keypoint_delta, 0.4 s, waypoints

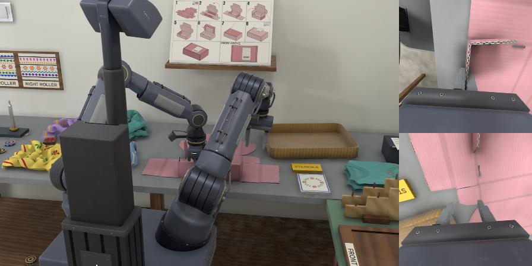R 215 728 1595, -6 100 1, -97 -6 23, 56. L -16 773 1450, 0 100 2, 14 -2 99, 3. Base. Camera 801, 0 39 92, 100 1 0

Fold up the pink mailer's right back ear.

R499523500501501501501501500 L499513501499501492500501501 B500500500
